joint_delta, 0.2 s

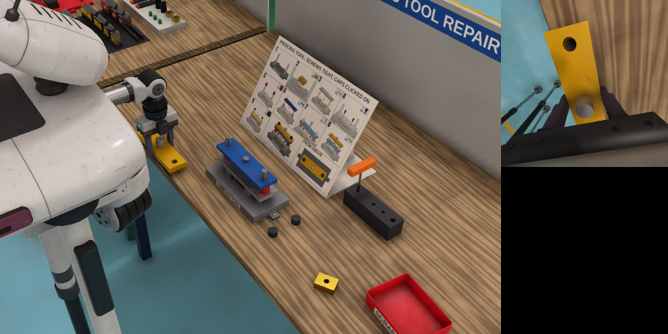R joints -108 87 94 106 94 87 92, 521 404 24, 0 0 -100, 100 0 0, 56. Torso joints 668. Base. Camera -26 -871 1140, 42 62 -66, 82 -57 -1

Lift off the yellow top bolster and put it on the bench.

R500501503501499496499490 T495 B500500500
